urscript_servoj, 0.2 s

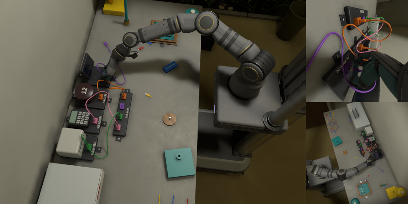R joints 36 71 53 64 -4 30 -123, 700 13 43, 67 -7 -74, 7 100 -3, 1, tips 14 29 91, 20 47 92, 5 38 52. Torso joints 542. Base. Camera 437 622 1047, 2 -44 -90, -99 -12 4
servoj([0.6280, 1.2460, 0.9324, 1.1083, -0.0731, 0.5149, -2.1456])
rq_move(251)
set_thumb([0.014, 0.029, 0.091])
set_index([0.020, 0.047, 0.092])
set_middle([0.005, 0.038, 0.052])
set_torso([0.542])
set_base([0.000, 0.000, 0.0000])

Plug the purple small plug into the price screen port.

servoj([0.6175, 1.2536, 0.9267, 1.0879, -0.0744, 0.5283, -2.1422])
rq_move(255)
set_thumb([0.016, 0.039, 0.086])
set_index([0.018, 0.038, 0.087])
set_base([0.000, 0.000, 0.0001])
